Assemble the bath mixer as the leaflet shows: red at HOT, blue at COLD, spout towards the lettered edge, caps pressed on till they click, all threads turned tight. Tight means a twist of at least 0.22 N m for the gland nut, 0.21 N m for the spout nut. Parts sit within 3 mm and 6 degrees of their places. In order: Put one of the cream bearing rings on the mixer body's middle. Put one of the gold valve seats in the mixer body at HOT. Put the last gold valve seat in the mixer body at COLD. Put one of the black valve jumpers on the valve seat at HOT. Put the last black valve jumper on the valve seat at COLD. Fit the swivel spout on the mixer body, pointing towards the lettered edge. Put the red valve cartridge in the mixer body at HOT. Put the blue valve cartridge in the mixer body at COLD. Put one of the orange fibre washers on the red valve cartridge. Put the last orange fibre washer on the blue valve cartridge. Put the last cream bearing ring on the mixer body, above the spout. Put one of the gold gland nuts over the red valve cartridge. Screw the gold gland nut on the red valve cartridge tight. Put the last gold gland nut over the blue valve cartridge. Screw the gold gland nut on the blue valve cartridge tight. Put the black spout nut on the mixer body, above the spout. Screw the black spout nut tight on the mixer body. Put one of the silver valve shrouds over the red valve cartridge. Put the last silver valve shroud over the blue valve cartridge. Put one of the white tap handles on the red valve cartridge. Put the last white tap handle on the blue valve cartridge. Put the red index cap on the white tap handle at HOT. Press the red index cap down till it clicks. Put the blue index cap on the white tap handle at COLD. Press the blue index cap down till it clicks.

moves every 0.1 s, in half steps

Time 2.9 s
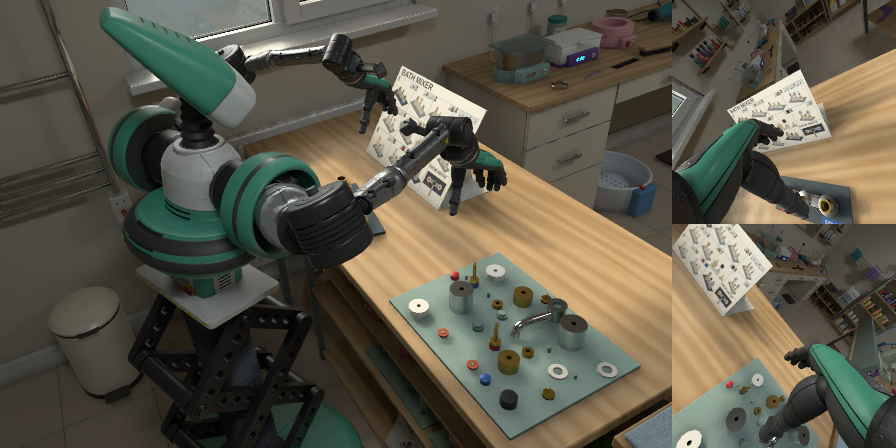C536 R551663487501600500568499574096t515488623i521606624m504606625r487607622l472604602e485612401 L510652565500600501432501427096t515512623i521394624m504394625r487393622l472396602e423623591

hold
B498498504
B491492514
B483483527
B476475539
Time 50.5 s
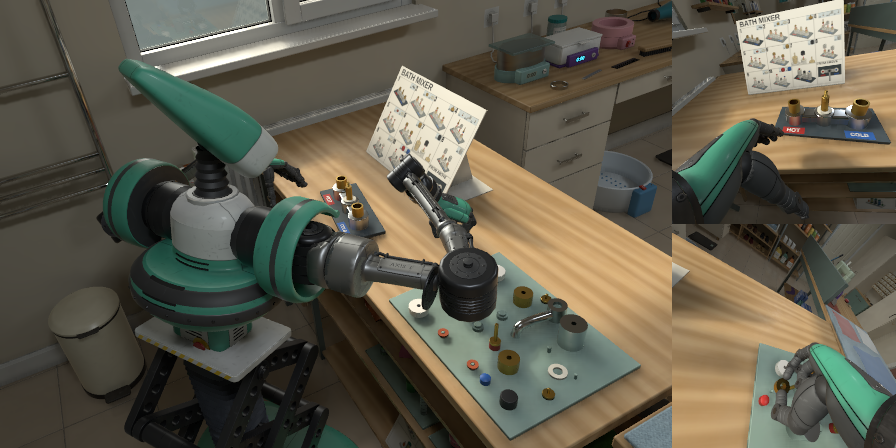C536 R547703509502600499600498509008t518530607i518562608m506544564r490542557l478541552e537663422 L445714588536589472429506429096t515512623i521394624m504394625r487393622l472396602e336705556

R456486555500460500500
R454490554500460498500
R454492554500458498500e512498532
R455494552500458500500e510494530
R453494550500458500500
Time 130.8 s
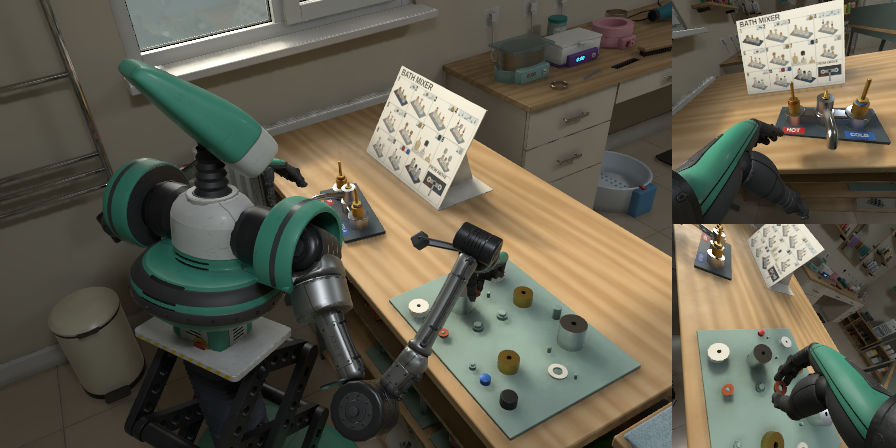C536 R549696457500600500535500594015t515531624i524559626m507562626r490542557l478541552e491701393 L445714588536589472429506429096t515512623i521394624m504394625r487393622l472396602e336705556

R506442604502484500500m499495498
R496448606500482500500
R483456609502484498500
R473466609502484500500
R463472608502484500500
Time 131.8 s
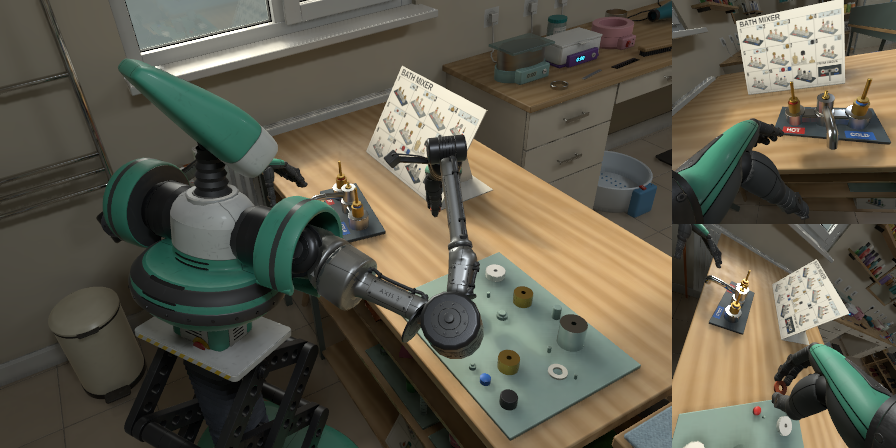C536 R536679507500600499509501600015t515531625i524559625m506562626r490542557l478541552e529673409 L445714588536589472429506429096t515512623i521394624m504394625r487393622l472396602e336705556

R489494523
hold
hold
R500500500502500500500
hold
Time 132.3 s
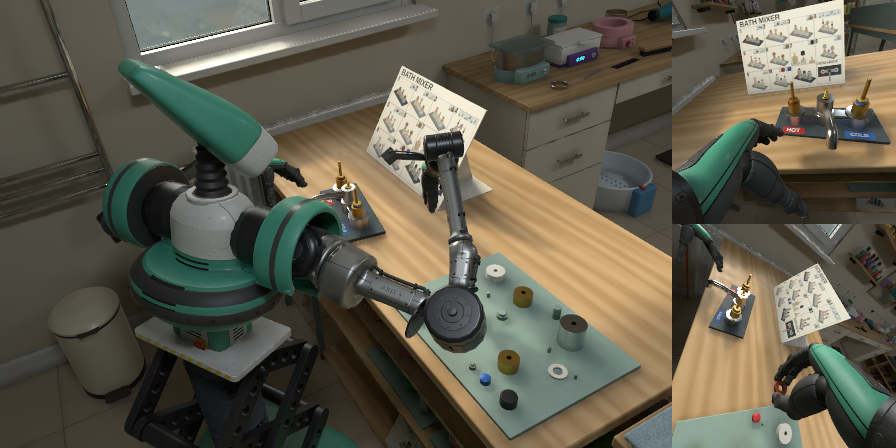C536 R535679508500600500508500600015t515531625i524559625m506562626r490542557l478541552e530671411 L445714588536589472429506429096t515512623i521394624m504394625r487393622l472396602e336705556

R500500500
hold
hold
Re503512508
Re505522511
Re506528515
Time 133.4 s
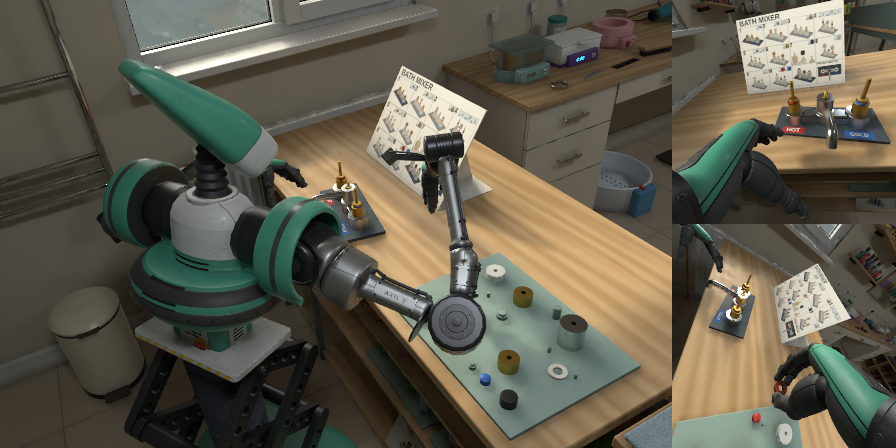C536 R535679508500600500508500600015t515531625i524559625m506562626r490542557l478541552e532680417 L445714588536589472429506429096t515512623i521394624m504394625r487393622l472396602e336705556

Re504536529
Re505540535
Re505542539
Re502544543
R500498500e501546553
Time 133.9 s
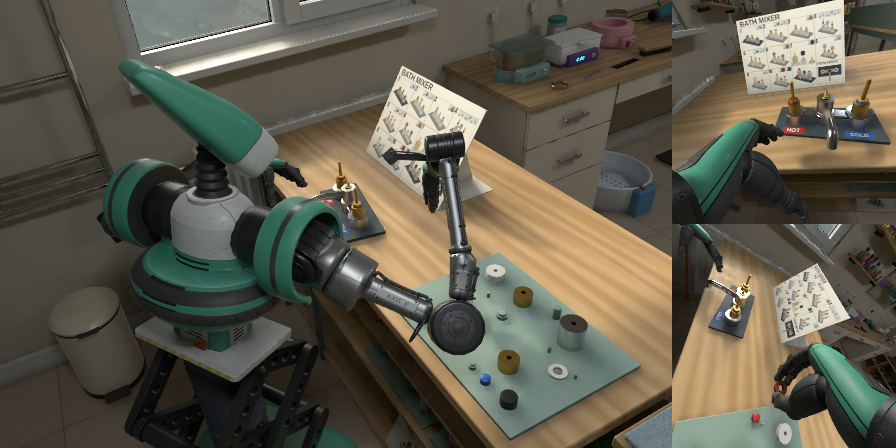C536 R536679508500600500508500600015t515531625i524559625m506562626r490542557l478541552e533690425 L445714588536589472429506429096t515512623i521394624m504394625r487393622l472396602e336705556

R493500509500498500500t500510497i499497499r500501499l500501499e503528541
R482502530500494500500
R468502554500490498500
R458504575500486500500
R450506588500484500500e531444537
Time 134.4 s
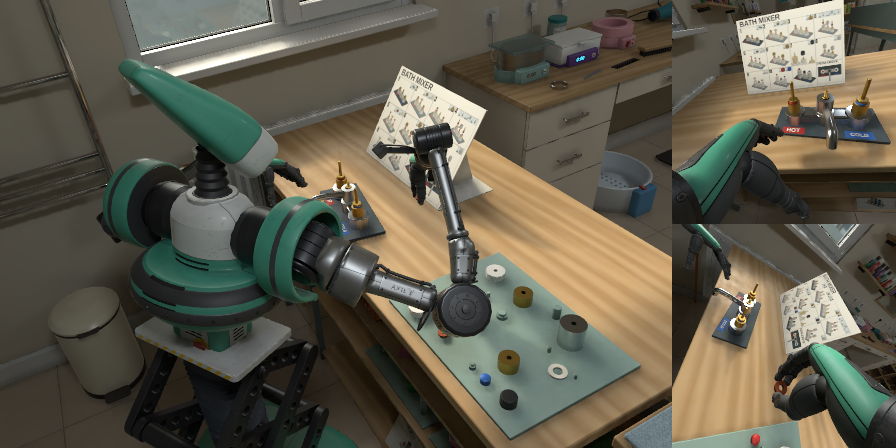C536 R529680520500600499500501600015t515531624i524560625m506562626r490543556l478542551e537687432 L445714588536589472429506429096t515512623i521394624m504394625r487393622l472396602e336705556

R449508596502484502500e527468566
R446508600504484503500
R444506601504482503500
R442506601502482500500
R442506601502482500500
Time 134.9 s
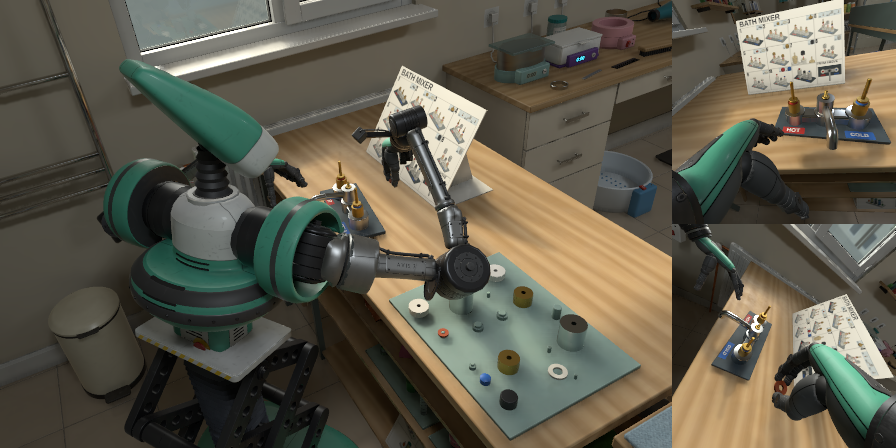C536 R516682544500600499486501599015t515531624i524560625m506562626r490543556l478542551e540686456 L445714588536589472429506429096t515512623i521394624m504394625r487393622l472396602e336705556

R442508601502482500500
R444508599502482500500
R444506599502482500500
R444506599504482501500
R444508601504482501500
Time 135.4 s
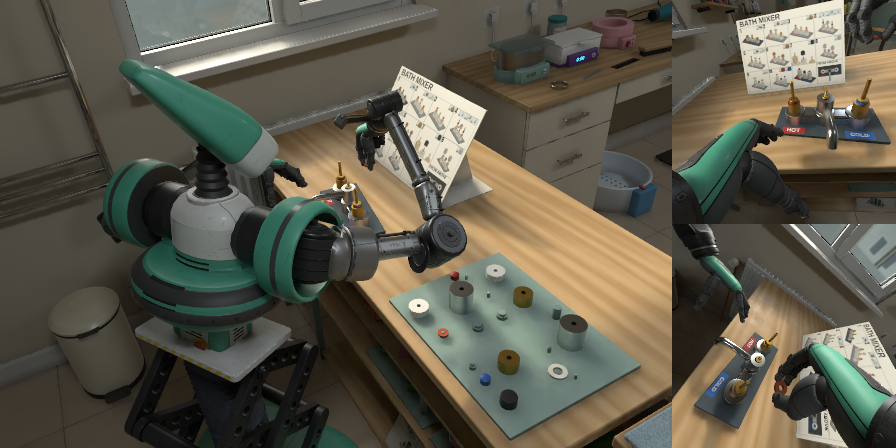C536 R502684569500600499470501595015t515531624i524560625m506562626r490543556l478542551e534686482 L445714588536589472429506429096t515512623i521394624m504394625r487393622l472396602e336705556

R444508601502482500500
R444508601502482500500
R444508601502482500500
R447514596502484500500
R452518586504486501500t500509498m500494497
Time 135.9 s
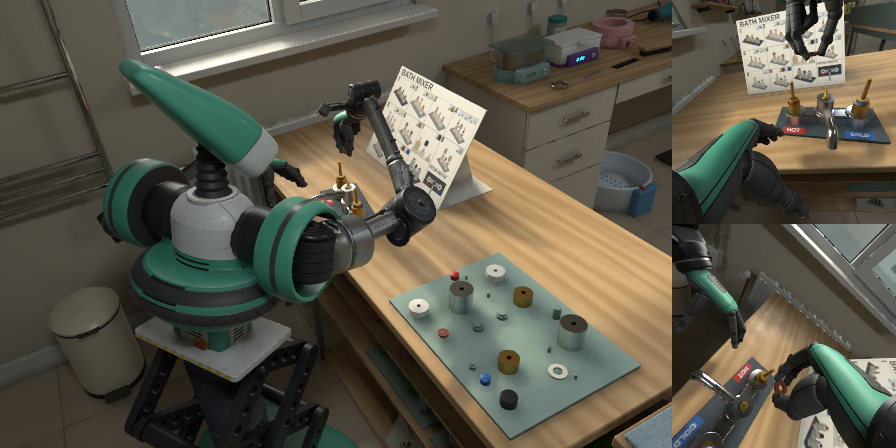C536 R488686594500600498456502590015t515531624i524560625m506562626r490543556l478542551e521681503 L445714588536589472429506429096t515512623i521394624m504394625r487393622l472396602e336705556

R460526569504488501500
R473534547502490500500
R486538526502492500500
R494536511
R498526502
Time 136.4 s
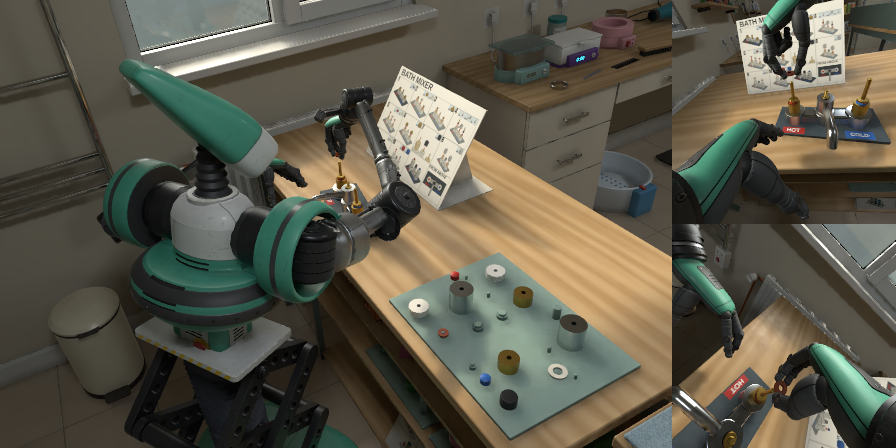C536 R483694603501600499450501587015t515531625i524560625m506562625r490543556l478542551e514682509 L445714588536589472429506429096t515512623i521394624m504394625r487393622l472396602e336705556

R500514498
hold
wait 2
R498500500
R498504500
R498508498
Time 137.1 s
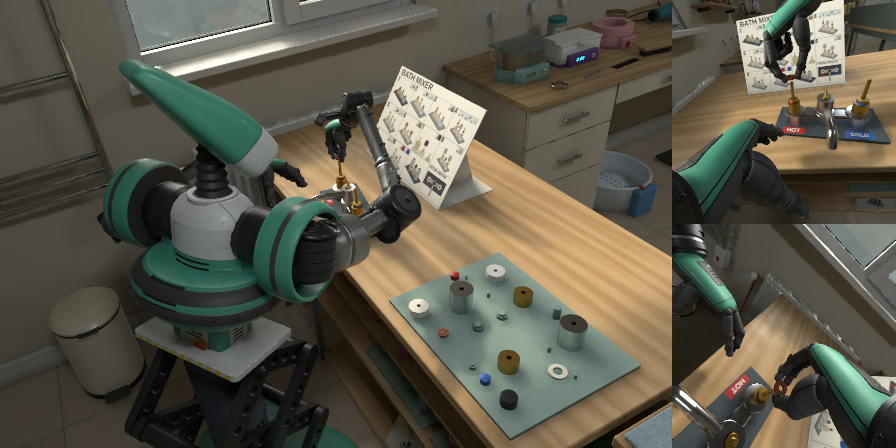C536 R483696602500600500450500587015t515531625i524560625m506562625r490543556l478542551e514683509 L445714588536589472429506429096t515512623i521394624m504394625r487393622l472396602e336705556

R500512498
R500514498
R500516500
R498510500
hold
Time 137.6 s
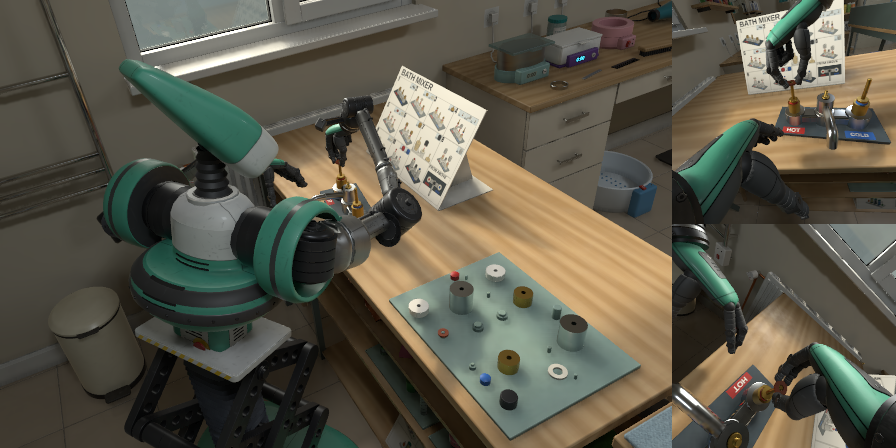C536 R483699602500600500450500587015t515531625i524560625m506562625r490543556l478542551e514685508 L445714588536589472429506429096t515512623i521394624m504394625r487393622l472396602e336705556

R500500500
hold
hold
R500508500
R498518500
R500528498
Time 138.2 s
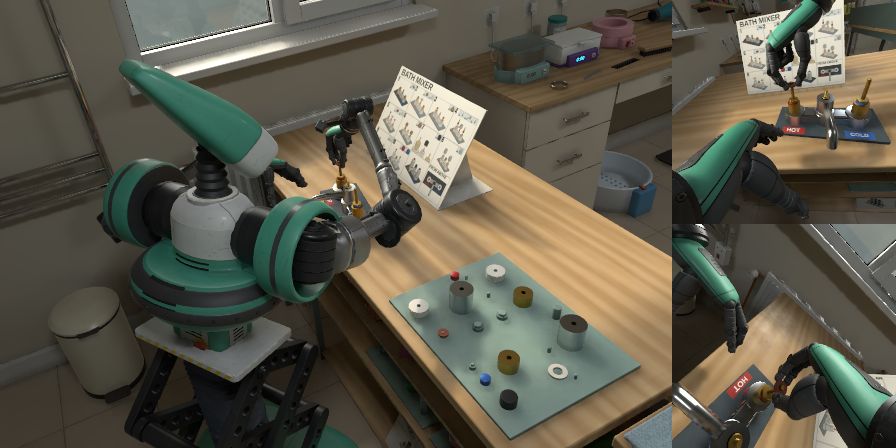C536 R483701602500600500450500587015t515531625i524560625m506562625r490543556l478542551e514686508 L445714588536589472429506429096t515512623i521394624m504394625r487393622l472396602e336705556

R500532498
R500534500
R500532500
R500524498
R500514498t500507498i500497499m500496499
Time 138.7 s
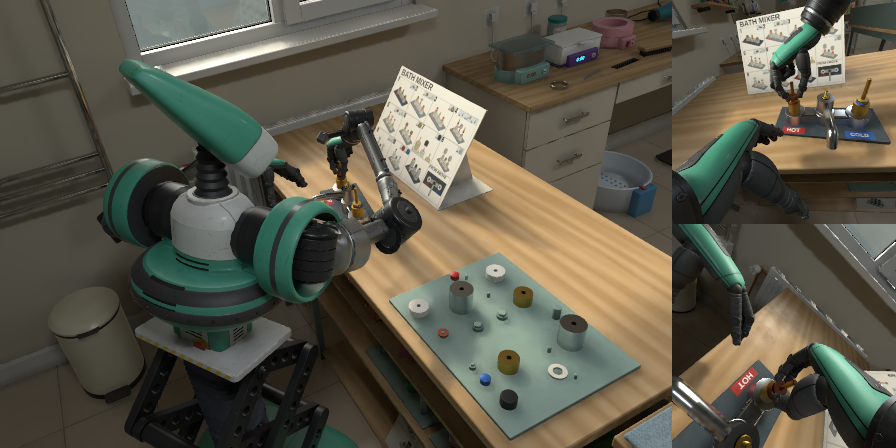C536 R483709602500600500450501587015t515531625i524560625m506562625r490543556l478542551e514690506 L445714588536589472429506429096t515512623i521394624m504394625r487393622l472396602e336705556

R500506500t500502500i500499500m500499500
R500502500500502500500t500499500i500501500m500501500
Rt500499500i500502500
Rt500498500i500502500m500502500
Rt500498500i500503500m500502500
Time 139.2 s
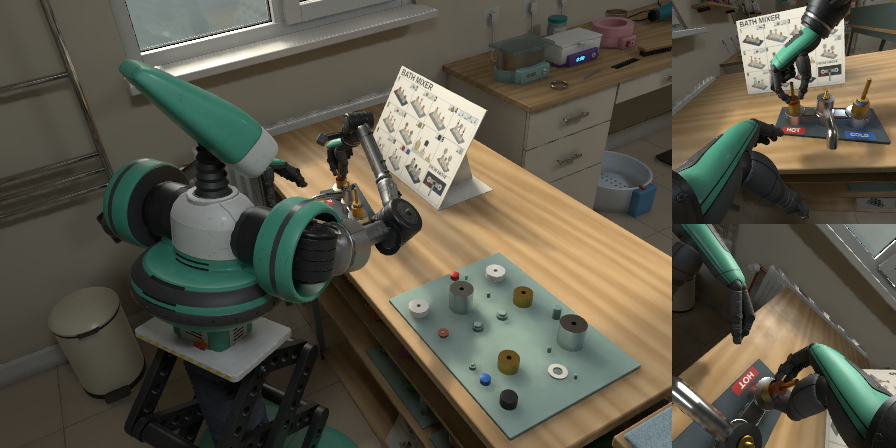C536 R483710602500600500451501587019t514529625i524561625m506563626r490543556l478542551e514690506 L445714588536589472429506429096t515512623i521394624m504394625r487393622l472396602e336705556

Rt500495500i500507500m500506500r500499501l500499501
Rt500494500i500509500m500506500r500500503l501497503
Rt501496500m500505500r500499505l501497506
Rr500497505l500499504
R500498500r500498505l500500502
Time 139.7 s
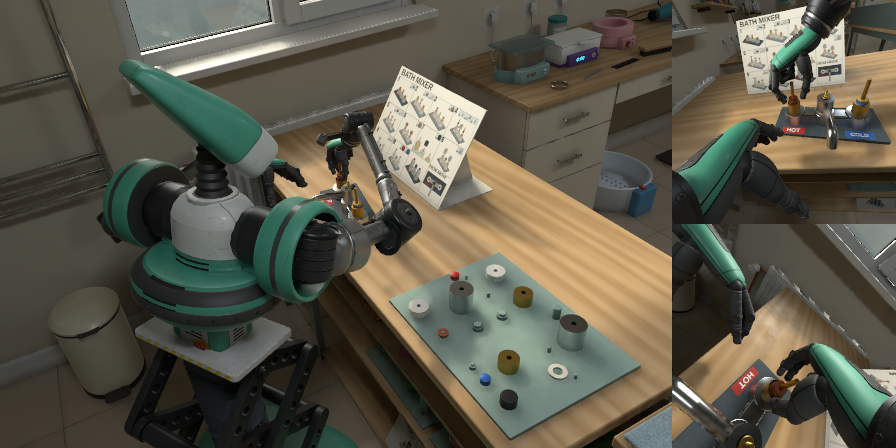C536 R483710602500600500451501587032t515523625i524571625m506570626r490542561l478539556e514690506 L445714588536589472429506429096t515512623i521394624m504394625r487393622l472396602e336705556

R500484500r500499504l500500502
R500464500
R500442500r500500502
R500428498r500500502l501500502e504460513
R508418485500504500500e514460502
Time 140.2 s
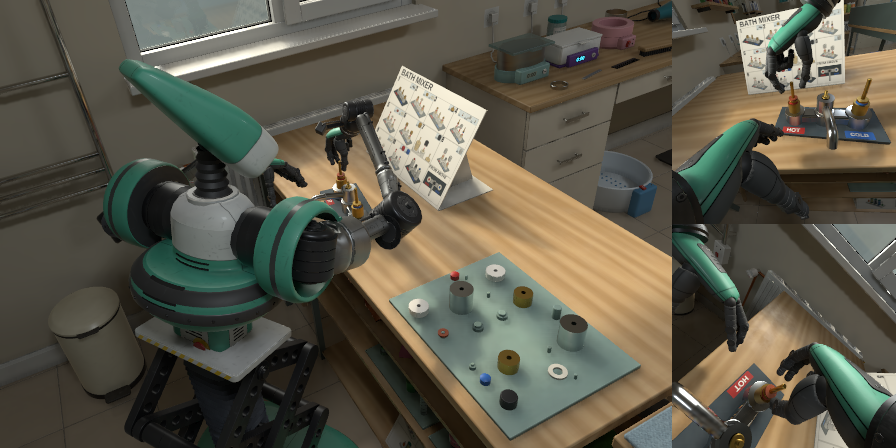C536 R483700602500600500451500587033t515523625i524571625m506571626r490540565l478539558e514685508 L445714588536589472429506429096t515512623i521394624m504394625r487393622l472396602e336705556

R521416466500510500500
R538434443500516500500l500500501
R551458424500520502500
R559482411500522502500
R559490409498524500500
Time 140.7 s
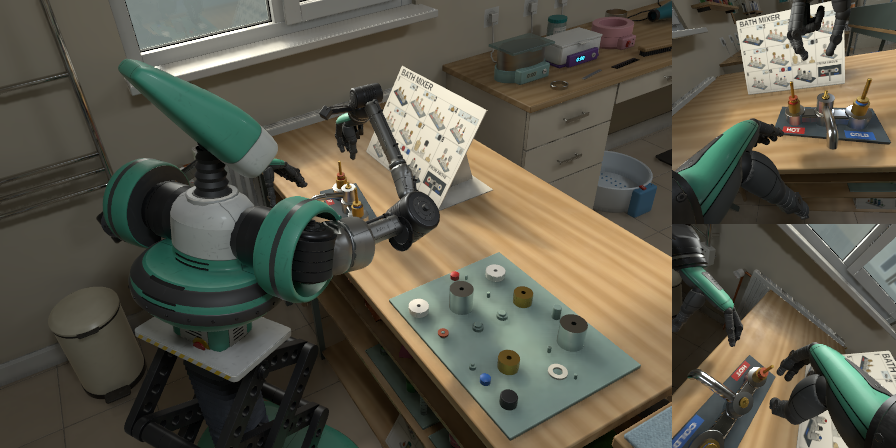C536 R493686588500600501463499593033t515523625i524571625m506571626r490540566l479539560e524684498 L445714588536589472429506429096t515512623i521394624m504394625r487393622l472396602e336705556

R559494407498524500500
R557494409498524500500
R557496409498522500500
R557496411498520500500
R551496420498516502500
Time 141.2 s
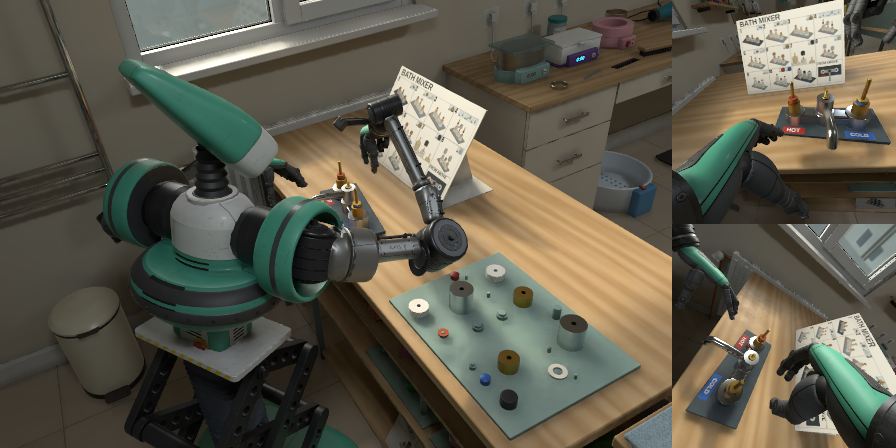C536 R507684565500600501482499598033t515523625i524571625m506571626r490540566l479539560e535688478 L445714588536589472429506429096t515512623i521394624m504394625r487393622l472396602e336705556

R543498433498512502500
R526498459
R510500483
hold
R500500500
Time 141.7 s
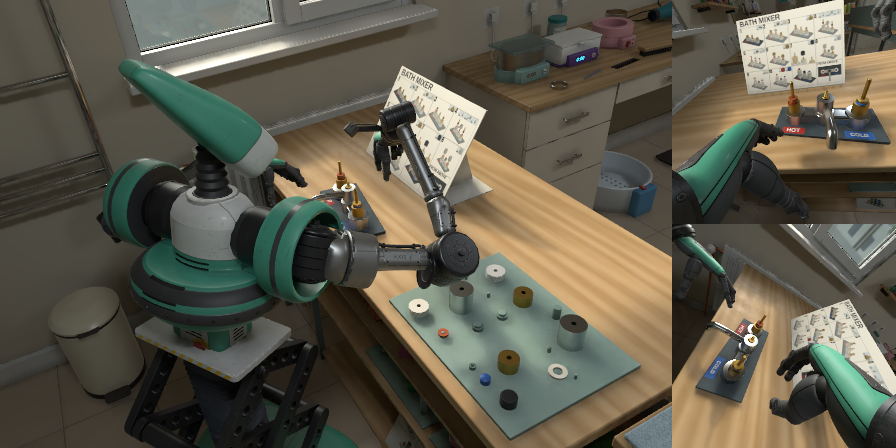C536 R513684556500600500488500599033t515523625i524571625m506571626r490540566l479539560e538688469 L445714588536589472429506429096t515512623i521394624m504394625r487393622l472396602e336705556

hold
R502498498
R504498501 L504498499 B499501500
R508500499 L508500499 B498503500
R510500499 L512500500 B497505500
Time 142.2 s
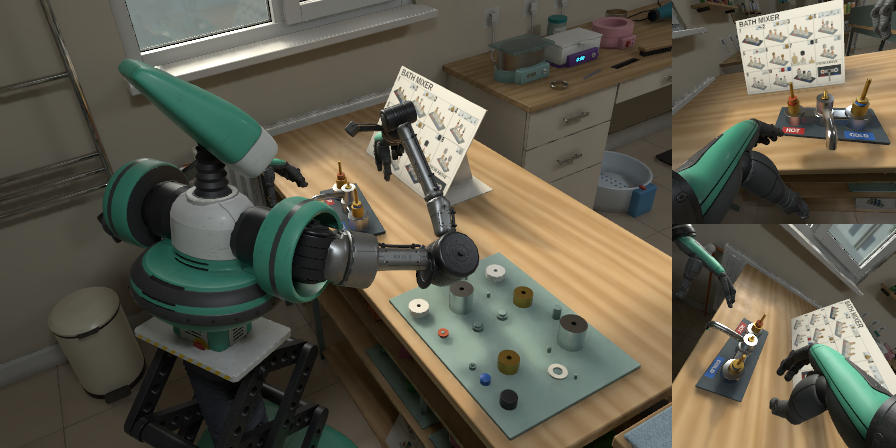C536 R513684556500600500487500599033t515523625i524571625m506571626r490540566l479539560e537688469 L445714588536589472429506430096t515512623i521394624m504394625r487393622l472396602e337705556

R514498498 L514498498 B497507500
R518498498 L518498498 B496509500
R525500497e506492489 L523500497 B495511500
R527500498 L527500498 B494512500
R529498496 L529500496 B493513500
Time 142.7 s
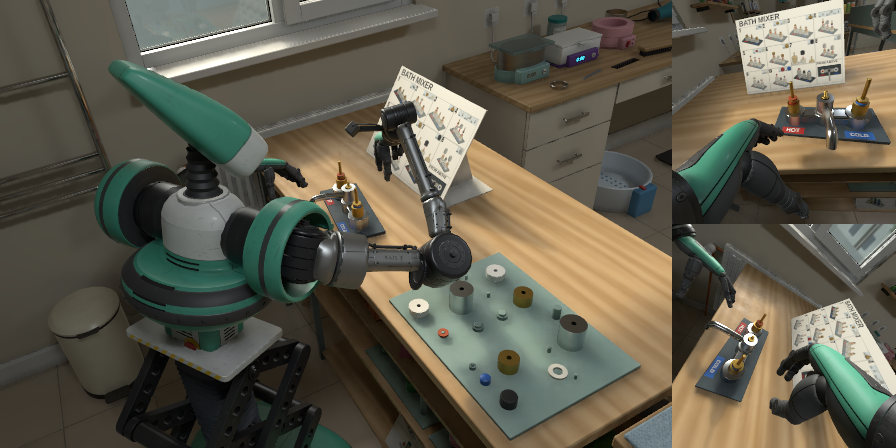C536 R513684556500600500488500599033t515523625i524571625m506571626r490540566l479539560e533687467 L445714588536589472429506430096t515512623i521394624m504394625r487393622l472396602e337708559

R531498496 L531498496 B493514500
R533500496 L533498496 B493515500
R533500498 L533500496 B493515500
R534500499 L534500499 B492516500
R535500497 L535498497 B492516500
